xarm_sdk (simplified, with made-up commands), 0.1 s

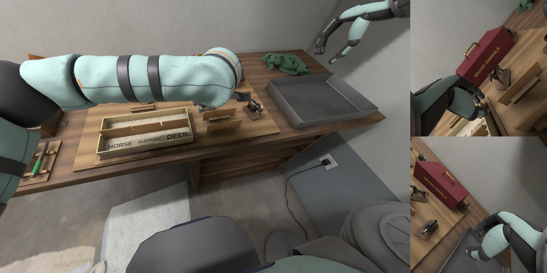R 470 -411 245, 0 0 -100, 100 0 0, 32, tips 13 17 104, 18 62 105, 4 62 105. L 500 -97 96, 8 4 -100, -100 -3 -8, 16, tips 12 -25 105, 18 -53 106, 3 -54 105. Base. Camera 199 -23 400, 52 -18 -84, -24 -97 6
right.set_servo_cartesian([470.5, -411.0, 245.3, -179.9, 0.0, 89.9])
right.set_gripper_position(335)
right.move_thumb(12.7, 17.2, 104.2)
right.move_index(17.7, 61.6, 105.0)
right.move_middle(3.5, 61.5, 105.1)
left.set_servo_cartesian([500.4, -97.4, 95.6, -175.6, 2.0, -88.3])
left.set_gripper_position(170)
left.move_thumb(12.3, -24.8, 104.7)
left.move_index(17.9, -53.4, 105.7)
left.move_middle(3.3, -53.6, 105.2)
base.move(0.0, 0.0, 0.0)

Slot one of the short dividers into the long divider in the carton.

right.set_servo_cartesian([470.4, -411.0, 244.6, -179.8, -0.1, 90.0])
right.set_gripper_position(340)
right.move_thumb(12.8, 16.8, 104.2)
right.move_index(17.7, 61.9, 105.1)
right.move_middle(3.5, 61.7, 104.8)
left.set_servo_cartesian([504.0, -143.9, 95.9, -175.4, 0.9, -89.3])
left.set_gripper_position(169)
left.move_thumb(12.3, -24.3, 104.7)
left.move_index(17.9, -53.3, 105.7)
left.move_middle(3.3, -53.7, 105.1)
base.move(-0.1, 0.1, 0.0)
